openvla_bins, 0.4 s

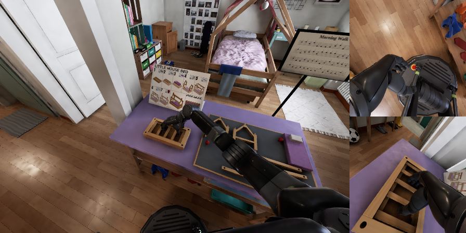R -27 100 796, -5 77 64, -93 -26 24, 83, tips 16 -4 124, 21 95 125, 5 94 125, -13 95 121, -28 95 107. L -268 668 643, 76 42 50, 62 -24 -75, 60, tips 15 -9 124, 21 -84 126, 4 -84 125, -12 -85 122, -28 -87 109. Base. Head -8 46. Camera 1437, 0 -69 -73

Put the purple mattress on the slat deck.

142 111 107 128 139 139 219 128 129 128 128 128 128 127 127 128 128 128 129 128 128 128 128 128 128 128 128 128 160 128 128 128 128 128 128 128 128 128 128 128 128 128 128 128 128 128 128 128 128
